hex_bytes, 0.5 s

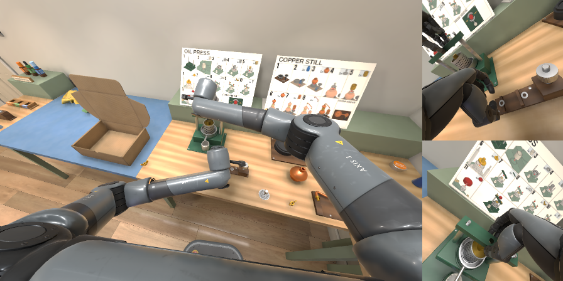R -12 462 573, 0 100 0, 23 0 97, 24, tips 16 24 123, 25 65 125, 6 65 125, -13 42 57. L 43 594 368, 0 100 0, -1 0 -100, 7, tips 17 -30 107, 25 -63 109, 6 -44 75, -13 -40 67. Base. Camera 645, 0 76 65, 100 0 0

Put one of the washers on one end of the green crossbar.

800800800800800800E6A80080080080080080080080080080080080080880195E7FF80D800EDB800800800800800800800800800800800800800800800
